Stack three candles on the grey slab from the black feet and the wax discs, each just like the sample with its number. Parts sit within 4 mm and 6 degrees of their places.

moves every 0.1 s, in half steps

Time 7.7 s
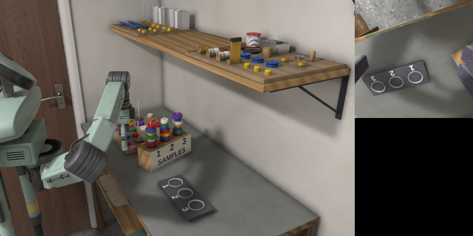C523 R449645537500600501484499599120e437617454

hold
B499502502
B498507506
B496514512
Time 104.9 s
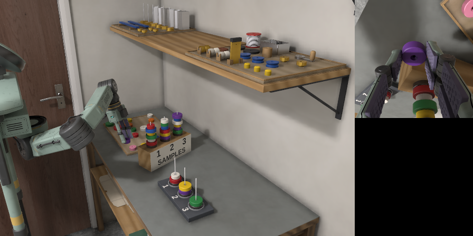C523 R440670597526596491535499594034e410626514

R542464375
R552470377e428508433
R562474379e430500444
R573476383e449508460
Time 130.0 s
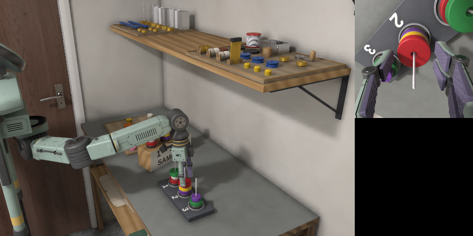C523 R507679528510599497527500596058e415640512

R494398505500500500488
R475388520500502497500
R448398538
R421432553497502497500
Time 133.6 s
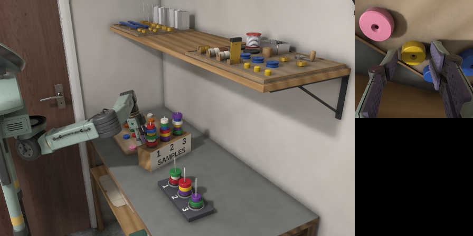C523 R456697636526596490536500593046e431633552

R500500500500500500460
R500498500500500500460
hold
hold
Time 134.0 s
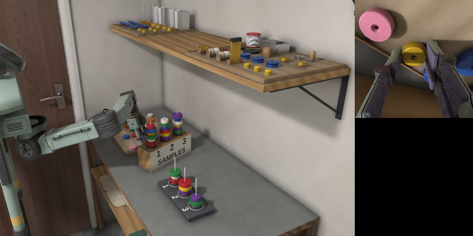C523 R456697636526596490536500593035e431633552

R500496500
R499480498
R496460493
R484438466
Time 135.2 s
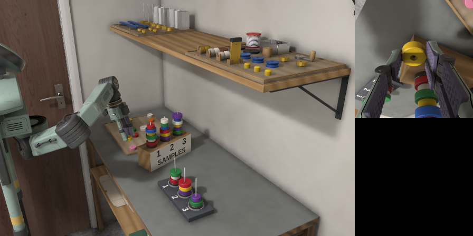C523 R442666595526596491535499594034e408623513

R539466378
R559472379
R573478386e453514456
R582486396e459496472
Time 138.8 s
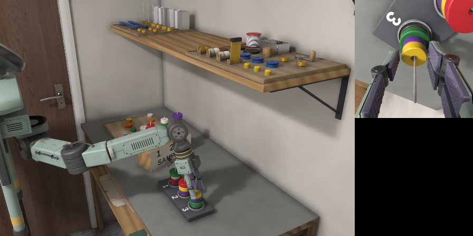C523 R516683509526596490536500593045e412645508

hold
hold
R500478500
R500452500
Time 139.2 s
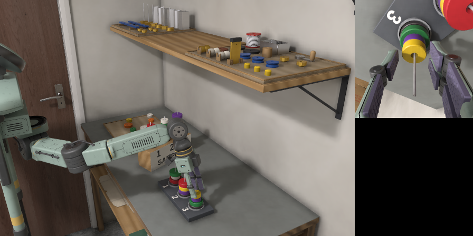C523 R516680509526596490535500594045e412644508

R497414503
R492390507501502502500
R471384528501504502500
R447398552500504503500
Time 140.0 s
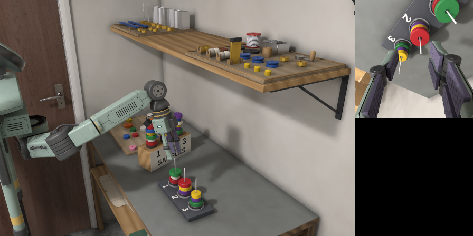C523 R493653531523597489541500591045e403629506

R397514595504508507500
R396516596504508507500
R397516595504508507500
R394516598504508507500
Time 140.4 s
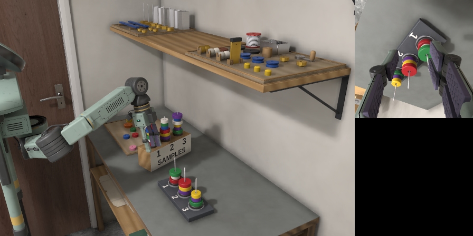C523 R472655551519598490546500589045e397628501

R397514598505508506500
R401516600505508506500
R409518606504508507500
R414518612504508507500
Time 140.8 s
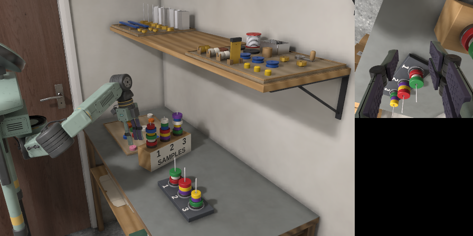C523 R452658572516598490551500586045e397625503

R421520617505508509500
R427522623507508508500
R439524625505508506500
R447526631505510506500e571496587
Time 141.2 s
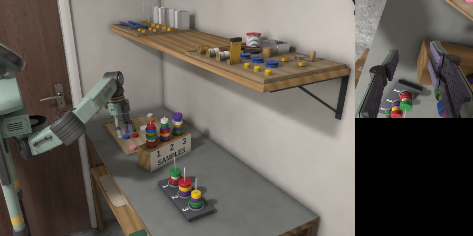C523 R438662598511599492556500583045e406619514

R455528637505510506500e577504600
R465528634505508506500e579520609
R474528637505508506500e570518617
R481530639507508505500e556512621
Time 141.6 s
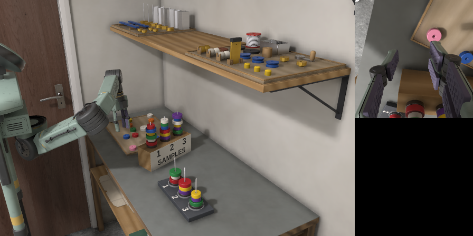C523 R432668626507600494561501579045e422621537

R486530639505508503500e545516625
R491528638505508503500e544536629
R492530640505508503500e531536630
R492532640505508503500
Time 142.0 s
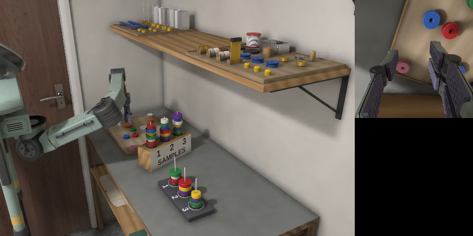C523 R430673654503600495566501575045e430626564

R490532641505506503500
R492530637506506500500
R492530637506506500500
R491530638504506502500
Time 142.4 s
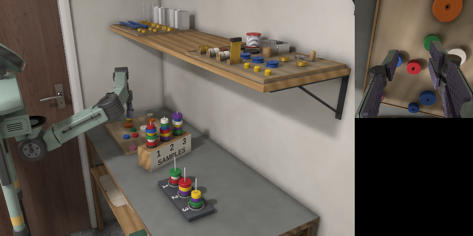C523 R428679683501600497569501572045e429630592

R491532638504506502500
R491532635506504500500
R493530626506504500500e438524618
R494524606
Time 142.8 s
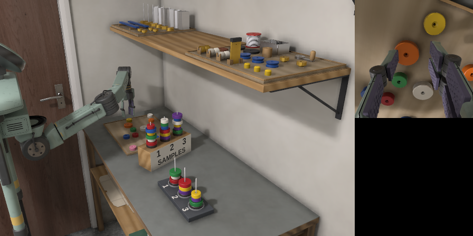C523 R427685710499600499571502570045e418636619

R496518581
R496514554
R500508527503502497500
R501504510
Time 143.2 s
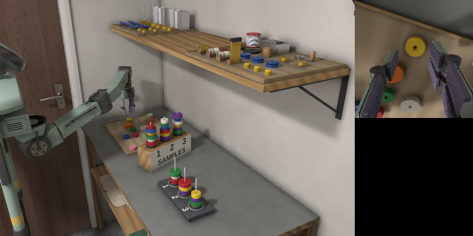C523 R426687719500600500572501569045e408639632

hold
hold
hold
hold
R500518500
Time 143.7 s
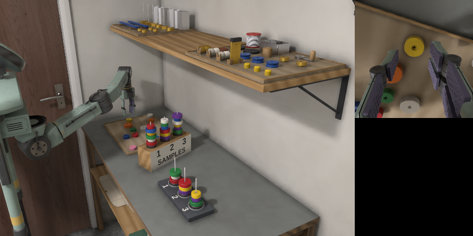C523 R426687719500600500572500569045e408639631

R501538502
R501550502
R500544500
R499528498
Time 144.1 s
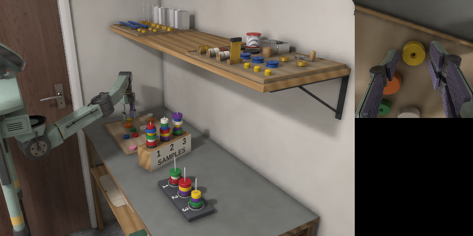C523 R426695719500600500572500569045e410643631

R500516500500500500460
R500506500500500500460
R500502500500500500460
R500500500500500500460
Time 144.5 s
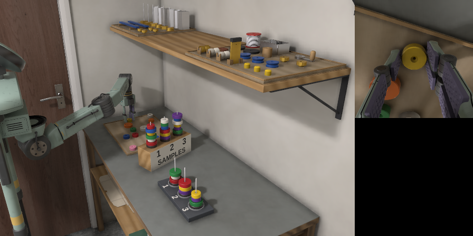C523 R426698719500600500572500569035e411644630

hold
hold
hold
hold
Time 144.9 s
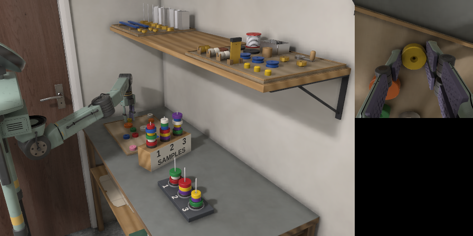C523 R426698719500600500572500569034e410644631

R500496500
R500480500
R501460492
R503444458
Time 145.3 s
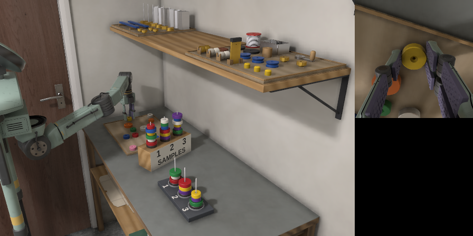C523 R426694719500600500572500569034e410642630

R508442418
R513450388
R511462373
R512472368
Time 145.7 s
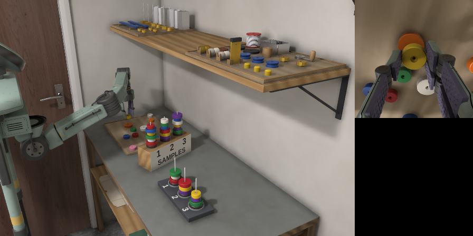C523 R428683699501600501572498569034e423633608

R512474365
R510474366
R510476366
R512476368
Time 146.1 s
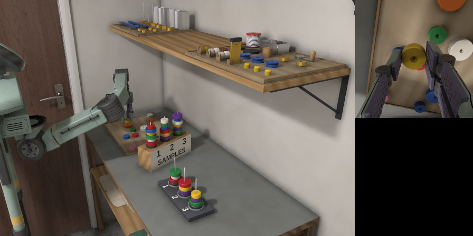C523 R430678671501600501572499570034e430628580

R512476368
R510474366
R512474368
R512474368
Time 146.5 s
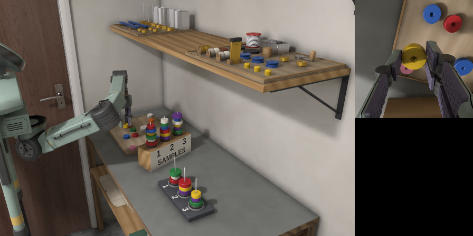C523 R432673643501600501572499569034e429626553

R512476368
R512476368e458504382
R513476369e452508388
R518476365e448516392
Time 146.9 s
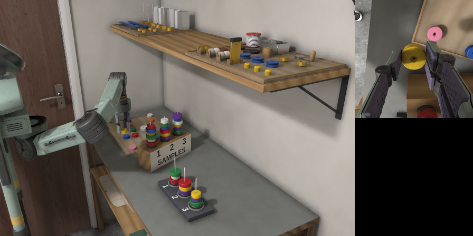C523 R434668616501600501572499569034e421627529

R523476365e446522401
R532478369e444522411
R540478372e429498419
R554482376e433492436
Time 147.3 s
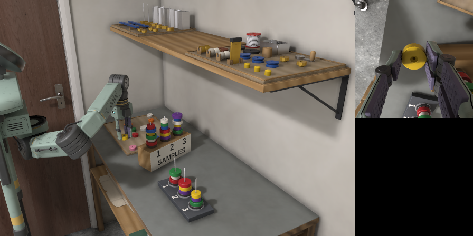C523 R441663589500600501572499569034e408630509

R566484387498500501500e443484456
R583490398e463484476
R598492409e489492494
R609498424
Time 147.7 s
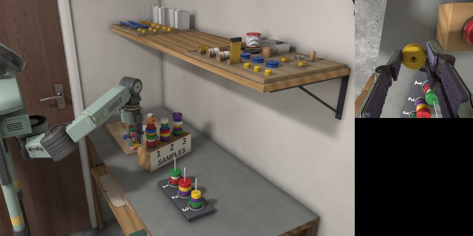C523 R457660567499600501572500570034e400628503

R619502436
R622504442
R620504443
R610502449
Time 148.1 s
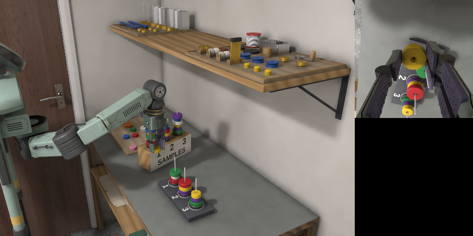C523 R481661555498600501572501570034e409630510

R595502457
R570500468
R544500480
R522500489
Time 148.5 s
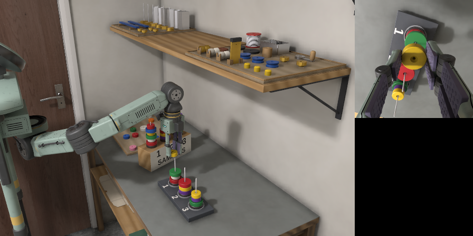C523 R496661547499600501572500569034e416631519

hold
R502502499
hold
hold
hold
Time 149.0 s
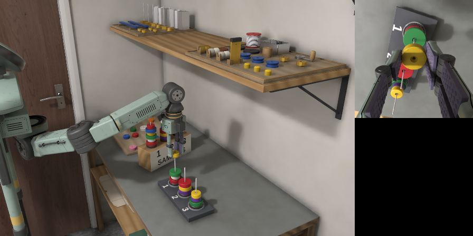C523 R497661547500600500572500569034e417631519

R500508500
R501518502
R501526502
R500530500
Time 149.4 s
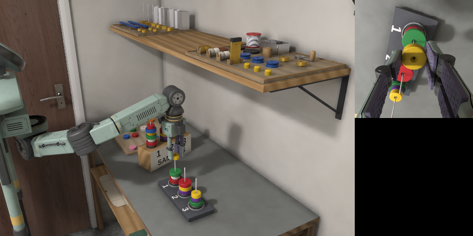C523 R497665547500600500572500569034e417632518

R500546500
R500562500
R500562500
R499550498
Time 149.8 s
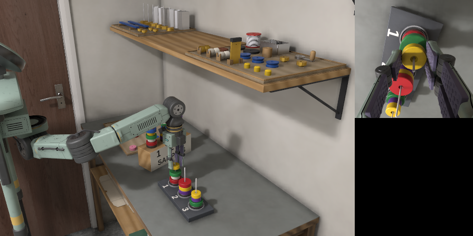C523 R497677547500600500572500569034e416638515

R500530500
R500512500500500500510
R500502500
hold
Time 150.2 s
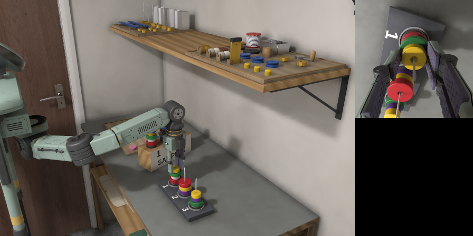C523 R497679547500600500572500569041e416640514

hold
hold
hold
R491486511
R477468523
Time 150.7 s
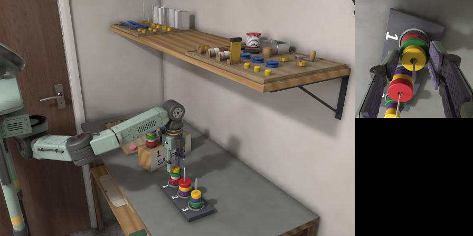C523 R496678548500600500572500570044e416639514

R453446538499496498500
R430436548499494498503
R405440546499490498500
R385452539499486498500
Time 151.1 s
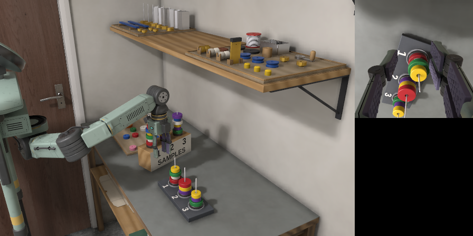C523 R480666558502600499568500573047e410633510

R375468530497482500500
R369480529497480500500
R375494543497478497500
R388504563497478497500
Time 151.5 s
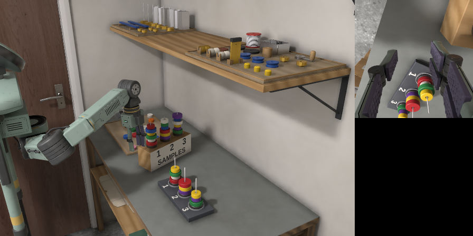C523 R454662566506600497556499583047e398630501

R406514587499476498500
R422520608499474498500e528484532
R444526618497474497500e546478550
R455530627497474497500e561478569
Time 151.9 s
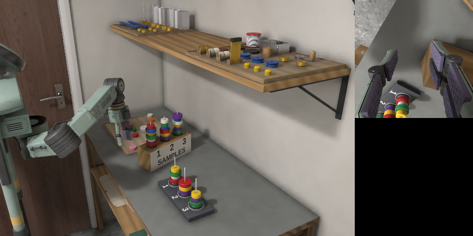C523 R439666588510599495540500592047e403627506

R469532625499474496500
R476534627500474494500
R481534631500474494500
R484536631500476494500e576518611
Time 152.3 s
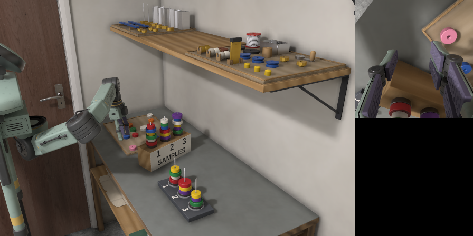C523 R434673615515599496523501597047e417623525

R487536631500478494500e572528615
R485536632500478494500e557520623
R485536632500478494500e538506623
R487536631503482495500e529508621
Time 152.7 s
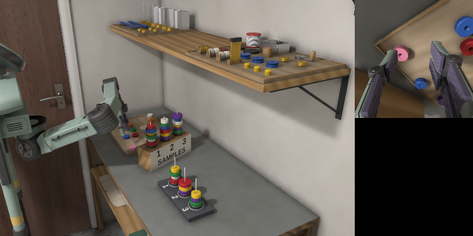C523 R431681642519598497508501600047e429627551

R489532618503486495500
R489526600503488497500
R492520576
R497514548502498499500
